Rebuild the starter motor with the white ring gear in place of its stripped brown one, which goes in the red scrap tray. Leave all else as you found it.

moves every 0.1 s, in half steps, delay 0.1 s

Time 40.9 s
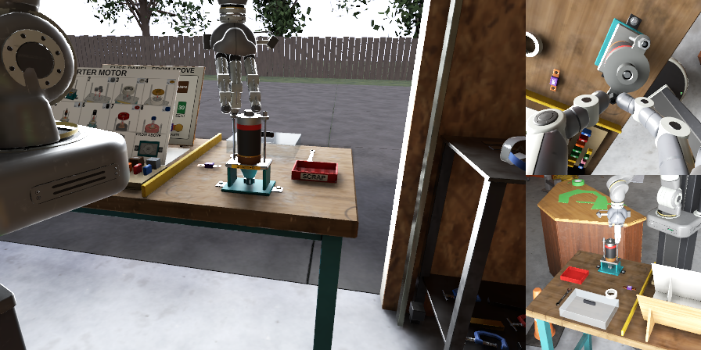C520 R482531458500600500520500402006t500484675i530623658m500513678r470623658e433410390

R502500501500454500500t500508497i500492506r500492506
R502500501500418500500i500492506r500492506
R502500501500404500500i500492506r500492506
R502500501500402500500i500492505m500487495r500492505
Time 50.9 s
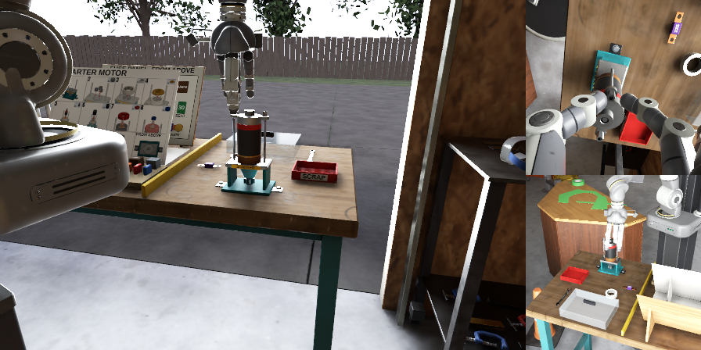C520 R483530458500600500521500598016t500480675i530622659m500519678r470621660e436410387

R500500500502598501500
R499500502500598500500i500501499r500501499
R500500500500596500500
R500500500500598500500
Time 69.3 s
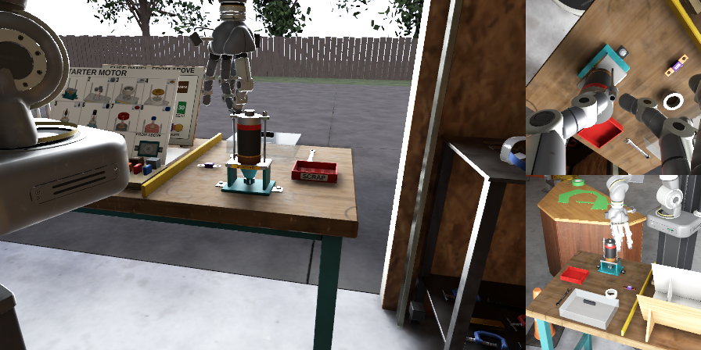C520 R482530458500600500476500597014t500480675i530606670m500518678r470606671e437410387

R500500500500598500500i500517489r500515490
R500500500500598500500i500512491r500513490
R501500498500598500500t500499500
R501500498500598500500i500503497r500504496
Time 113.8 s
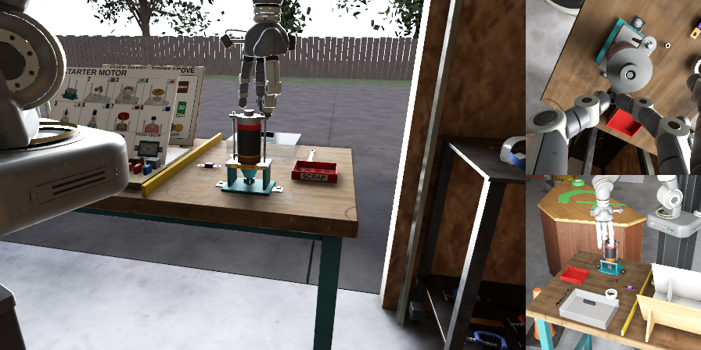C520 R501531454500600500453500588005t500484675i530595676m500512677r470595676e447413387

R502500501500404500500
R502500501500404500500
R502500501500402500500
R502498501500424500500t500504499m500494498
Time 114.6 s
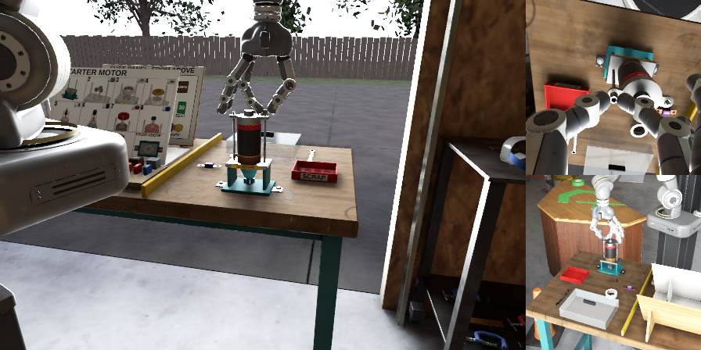C520 R501530454500600500402500521008t500483675i530595676m500515678r470595676e448413386

R499500502500598500500t500498500
R499498502500598500500
R500498500500598500500t500499500i500512494m500502500r500512494
R500500500500598500500t500498500i500519489r500519489
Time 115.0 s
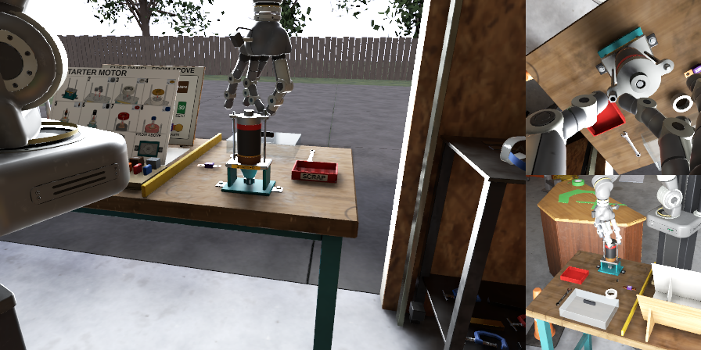C520 R501530454500600500451500587013t500481675i530597675m500517677r470597675e446413387

R502500501500598500500i500519488r500520488
R502500501500598500500i500516489r500516489
R501500498500598500500i500512491m500501501r500512491
R501500498500598500500i500508493r500508493
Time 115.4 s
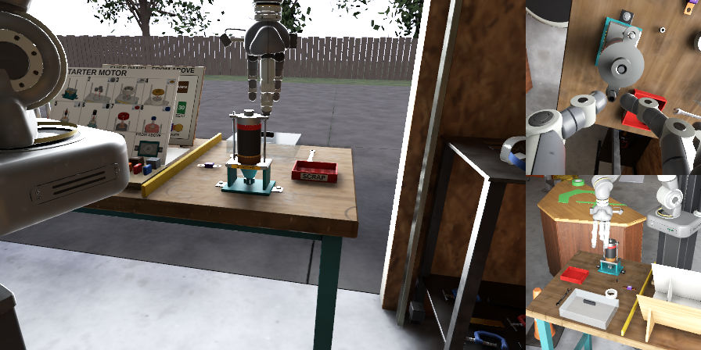C520 R501530454500600500525500597016t500479675i530620661m500518678r470620661e445413389

R500500500500598500500i500505496
R500500500500598500500t500500501
R500500500500598500500
R498500499500596500500r500501499
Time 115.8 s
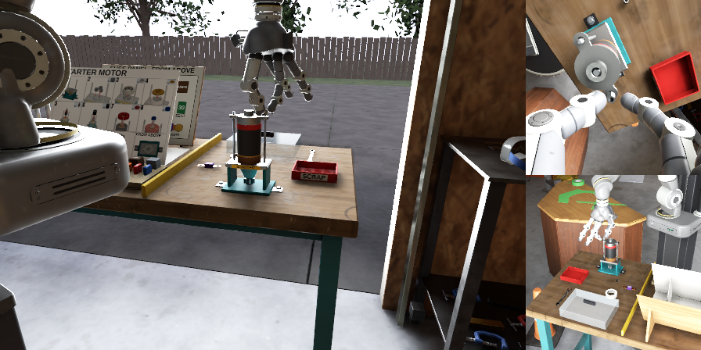C520 R501530454500600500585500553017t500479676i530625657m500519678r470624657e443413390

R498500499500596500500
R501500498500598500500e498498499
R500500500500598500500
R499500502500598500500t500498500
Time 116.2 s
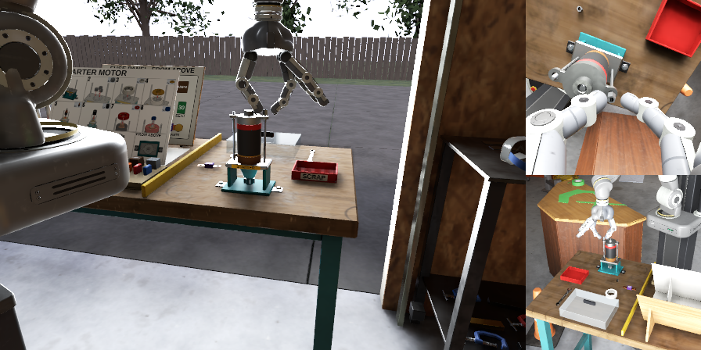C520 R501530454500600500598500481016t500480676i530625657m500519678r470624657e443413391

R497500500500598500500
R498500499500596500500
R500500500500598500500t500498500
R500500500500598500500t500499500
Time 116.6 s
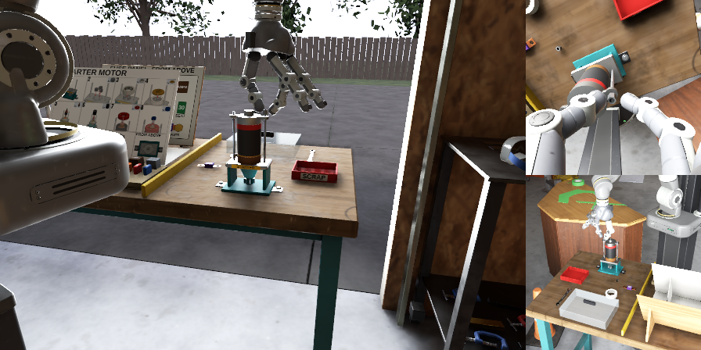C520 R501530454499600500558500418017t500478676i530625657m500519678r470625657e441413392

R500500500498598499500t500501500
R498500499498598499500t500501500
R497502500500596500500t500505500m500494500
R500504500500596500500t500505500
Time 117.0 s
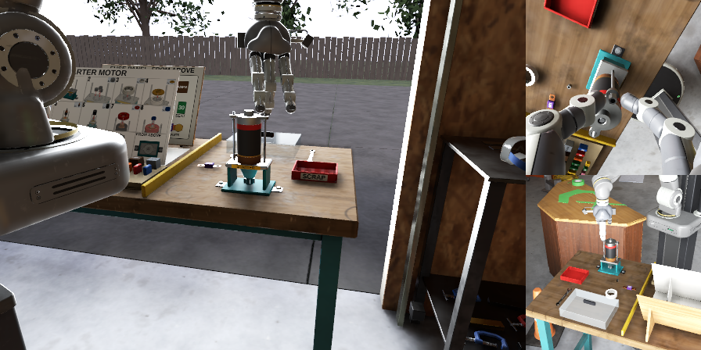C520 R501530454500600500495500400017t500479676i530625657m500519678r470625657e439413394

R500504500500594500500t500505500m500494500
R500504500500560500500t500502499m500496498r500500501
R500502500500520500500t500503498i500498502m500492496r500497503
Rt500506497i500493506m500489495r500493506
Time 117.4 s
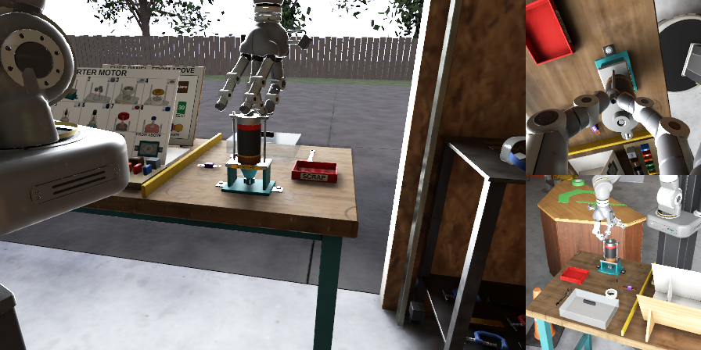C520 R501531454500600500444500417007t500483676i530625657m500514678r470625656e439413395

Rt500507497i500491508m500488495r500493506
R500498500500494500500t500507497i500491507m500487494r500492506
R500498500500462500500i500492506m500487495r500492506
R502498501501424498500i500493505r500492506
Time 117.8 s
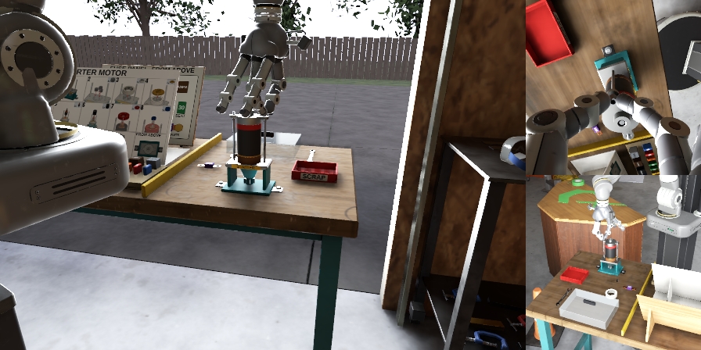C520 R501531454499600500448500414005t500484675i530613666m500513677r470616664e439413395

R502498501501406498500r500492505
R502498501500402500500r500492505
R502498501500400500500i500501499r500492505
R502498501500402500500r500492505
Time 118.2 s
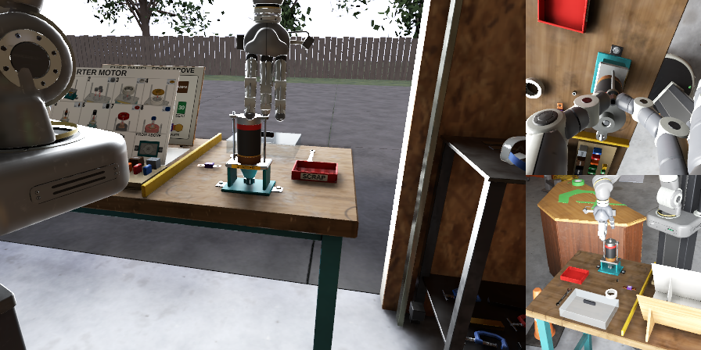C520 R501531454500600500517500402005t500484675i530606671m500513678r470606670e440413393

R500498500500402500500r500492504
R502500501500402500500
R503500500500402500500e511500489
R503498500500402500500t500508497r500497501
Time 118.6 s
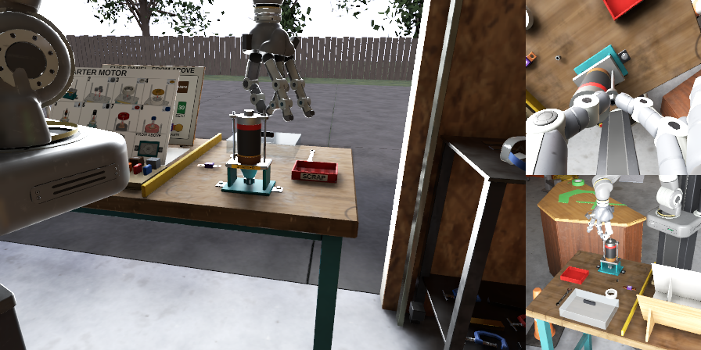C520 R501531454500600500586500449005t500484675i530603673m500512677r470597675e442413392

R503498500500402500500
R502500501500402500500
R500500500500402500500
R502500501500402500500
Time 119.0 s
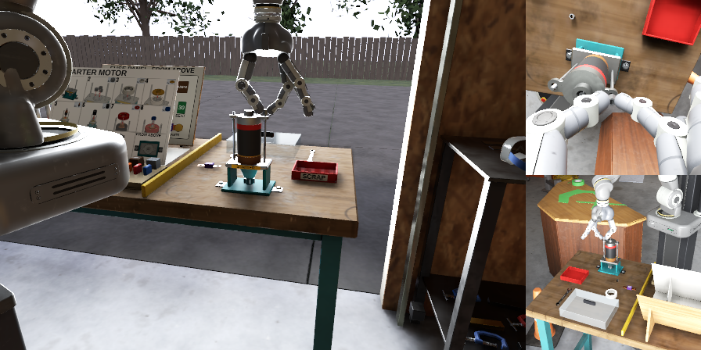C520 R501531454500600500599500512005t500483675i530603673m500512677r470595676e443413391

R503500500500402500500
R503500500500402500500
R503500500500402500500
R503500500500402500500
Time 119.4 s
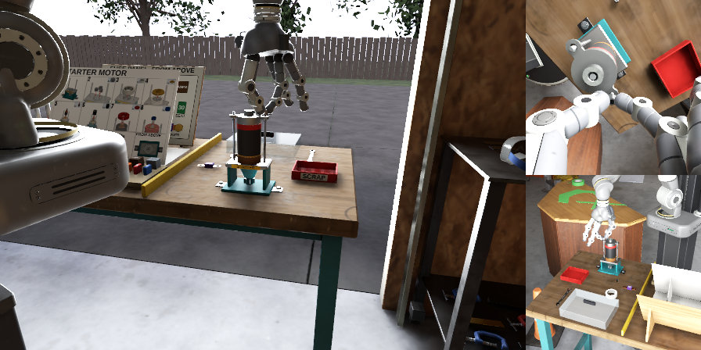C520 R501531454500600500563500577005t500483675i530603673m500511677r470595676e444413389

R503500500500402500500
R503500500500404500500
R503500500500404500500
R503500500498402499500
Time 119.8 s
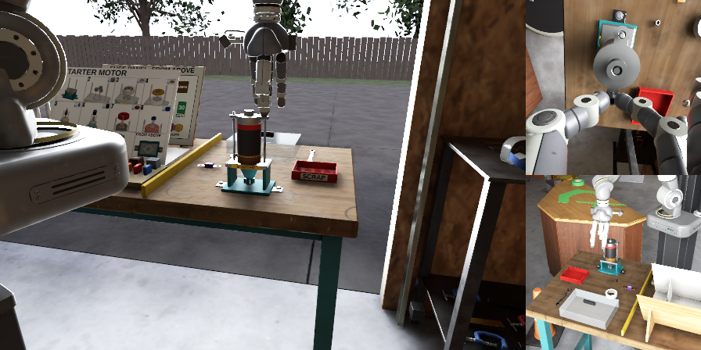C520 R501531454500600500493500600005t500483675i530603673m500512677r470595676e446413388

R503500500498402499500
R503500500500402500500
R503500500500402500500e514502488
R503500500500402500500
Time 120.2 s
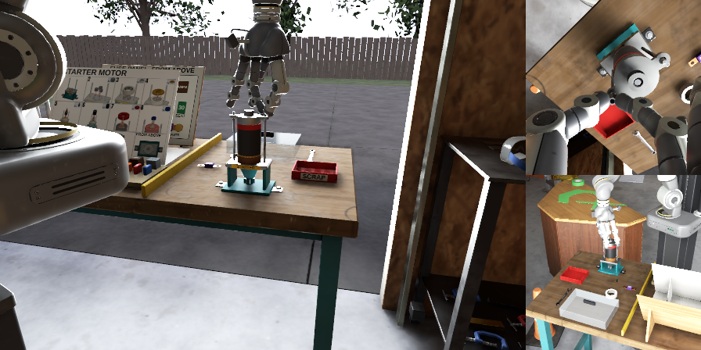C520 R500531454500600500426500567005t500484675i530603673m500512678r470595676e448413386

R502500501500402500500
R502498501500418500500t500505498i500503498m500493497
R502496501500456500500t500501500i500501500m500498500
R502494501500504500500t500498500m500501500
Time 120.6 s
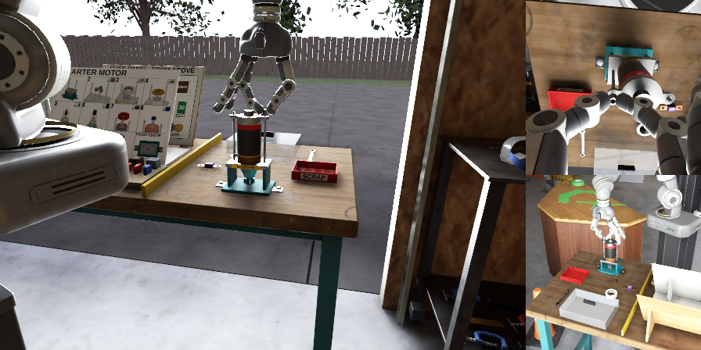C520 R501531454500600500400500509006t500484675i530602674m500513678r470595676e449413384

R500496503500556500500t500497500m500501499
R500500503500588500500t500496500i500500501m500502499
R502500501500598500500t500498500i500498501
R500500500500598500500i500501500m500503500r500504498
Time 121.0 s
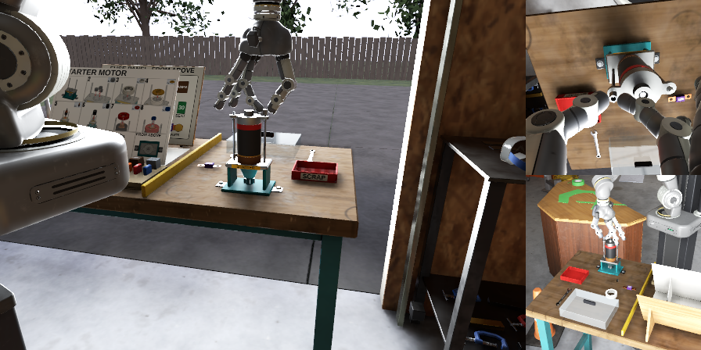C520 R501530454500600500414500551011t500481675i530602674m500516678r470595676e448413386

R498500499500598500500t500499500i500510494r500514493
R500500500500598500500i500514490r500520489
R500500500500598500500t500498501i500514490m500501500r500519488
R500500500500598500500i500507494r500514489
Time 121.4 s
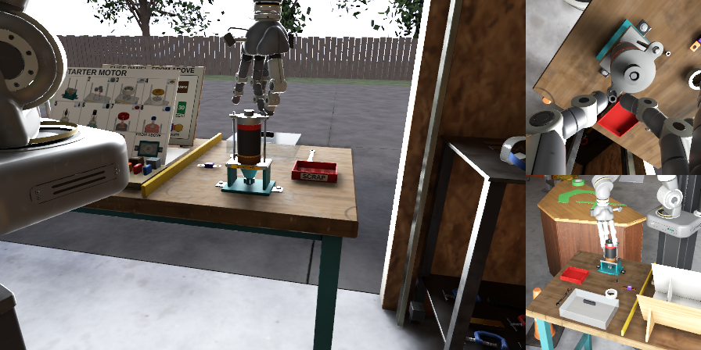C520 R501530454500600500473500596014t500481675i530611668m500518678r470611668e446413388

R500498500500598500500i500506495r500510492
R500498500500598500500i500507494
R501500498500598500500i500508493r500504497
R501500498500598500500
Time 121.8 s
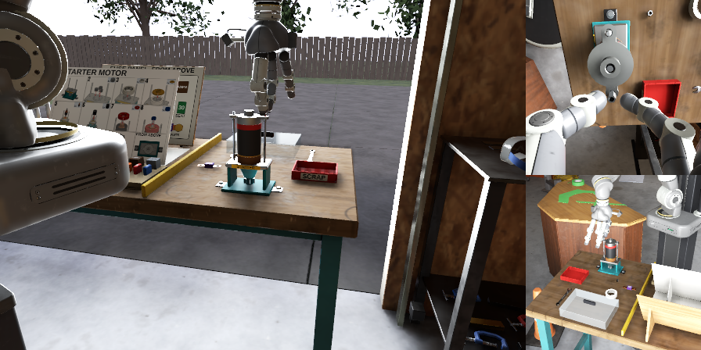C520 R501530454500600500547500588016t500479676i530620661m500518678r470624658e444413389

R500500500500598500500
R500500500500598500500
R500500500500596500500
R500500500500596500500
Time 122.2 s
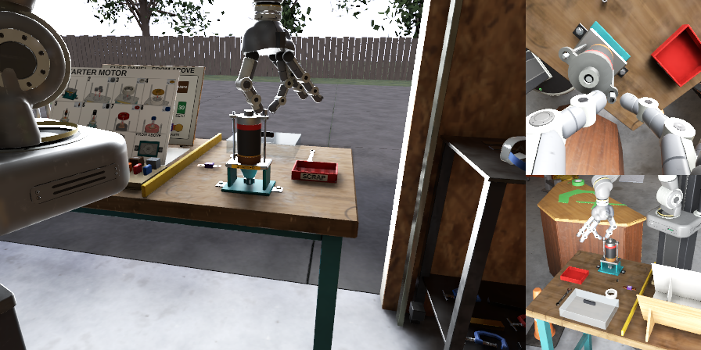C520 R501530454500600500598500522016t500479676i530624657m500518678r470625657e443413391

R501500498501598498500
R500500500501598498500t500499500
R498500499500598500500
R498500499500598500500
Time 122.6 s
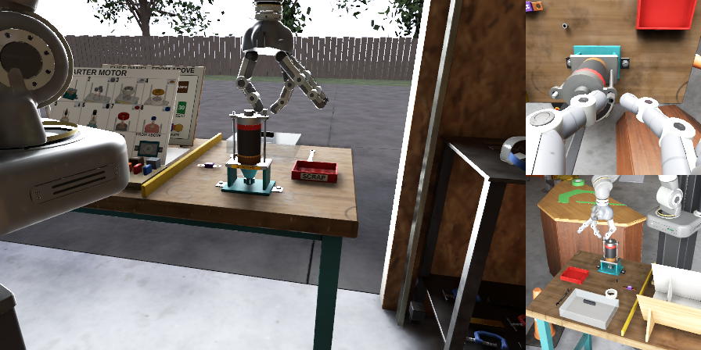C520 R501530454500600500586500449016t500479676i530624657m500519678r470625657e441412392

R500500500500598500500
R498500499500598500500e500500500
R497500500500596500500
R500500500500598500500
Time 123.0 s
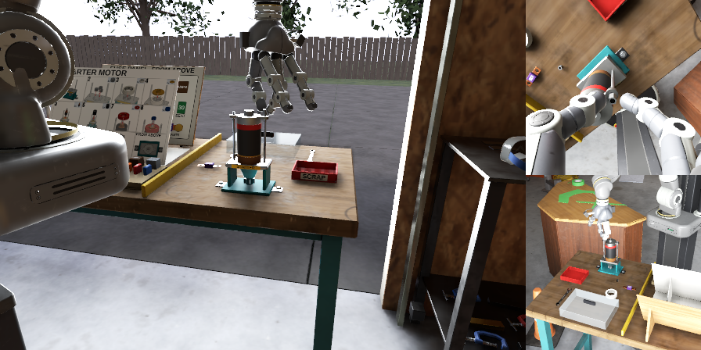C520 R501530454500600500536500407016t500479676i530624657m500519678r470625657e440412392

R499502502500598500500t500504500m500497500
R500504500500596500500t500505500m500496500
R498504499500596500500m500496500
R498504499500568500500t500501500m500499500
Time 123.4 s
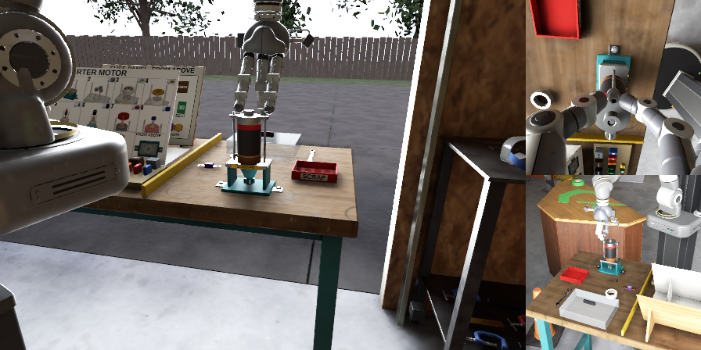C520 R501530454500600500463500407011t500482676i530624657m500516678r470625657e439412394

R500502500500528500500t500502499i500498502m500496498r500499501
Rt500505497i500494505m500491496r500496504
Rt500508497i500493506m500487495r500491507
Rt500507497i500492506r500491507
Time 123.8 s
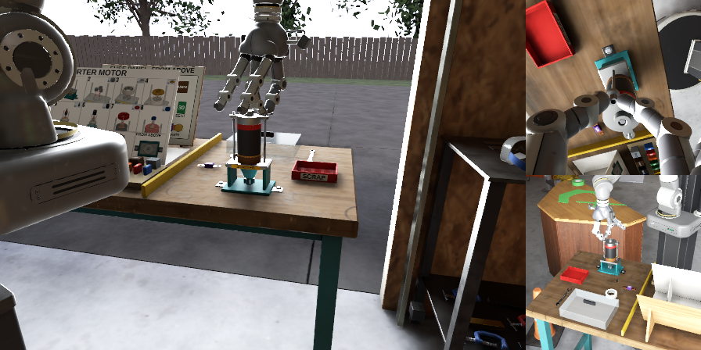C520 R501531454500600500443500418006t500484675i530620661m500513677r470620661e439413394

R502498501500468500500t500507497i500492506r500492506
R502498501500428500500i500492506m500488495r500492506
R502498501500408500500i500492505r500492505
R502498501500402500500i500492505r500492505
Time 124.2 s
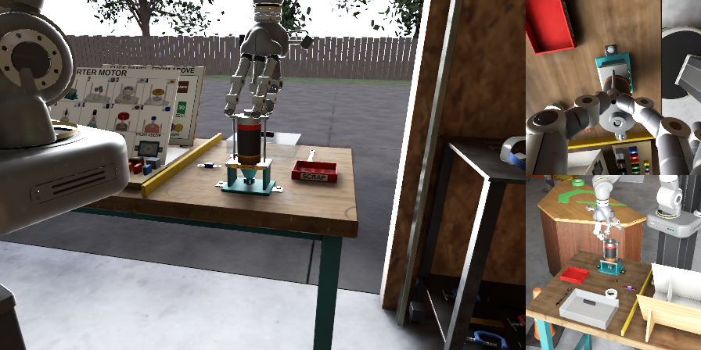C520 R501531454500600500485500401005t500485675i530610668m500513677r470610669e440413394

R503498500500402500500t500507498i500492505r500492505
R503498500500402500500i500492505r500492505
R502498501500402500500i500492504
R503500500500402500500
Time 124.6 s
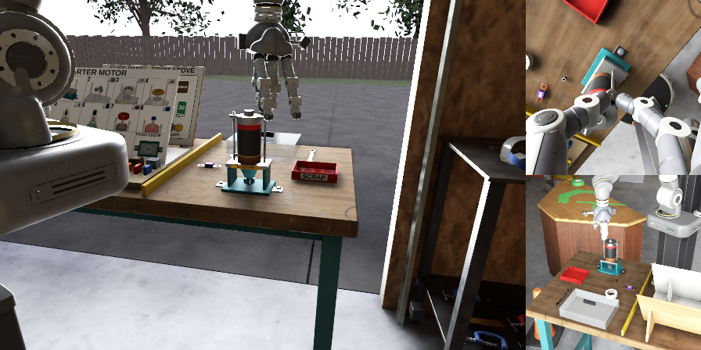C520 R501531454500600500557500418005t500484675i530600674m500513677r470601674e441413393

R503500500500402500500t500508497i500495502r500499500
R502498501500402500500
R503498500502402501500i500497501r500499500
R503500500502402501500r500497501
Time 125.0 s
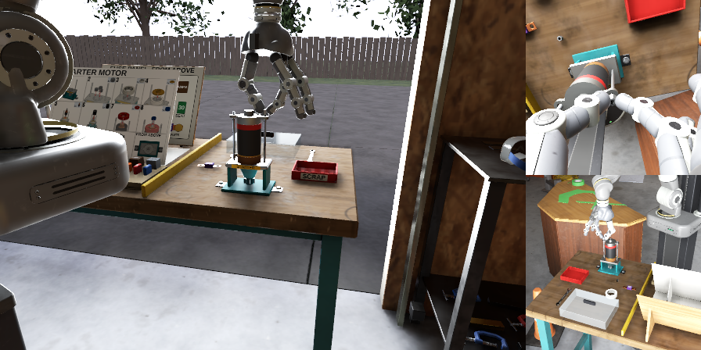C520 R501531454500600500596500471005t500484675i530596675m500513677r470599675e442413392

R503500500500402500500
R503500500500402500500m500489496r500496501
R502500501500402500500
R502498501500402500500e511500489
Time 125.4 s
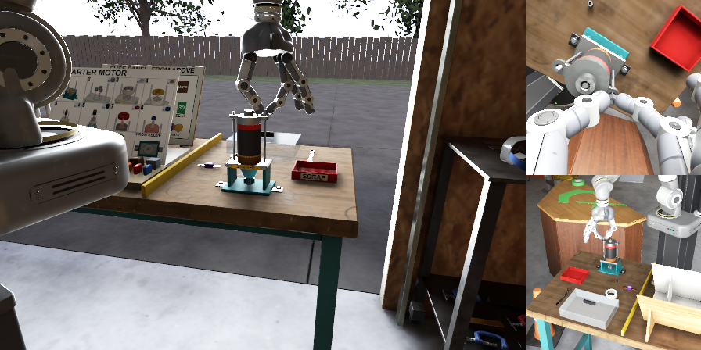C520 R501531454500600500589500545005t500484675i530594676m500512677r470595676e444413390

R502500501500402500500
R503500500500402500500
R502500501500402500500
R502500501500402500500
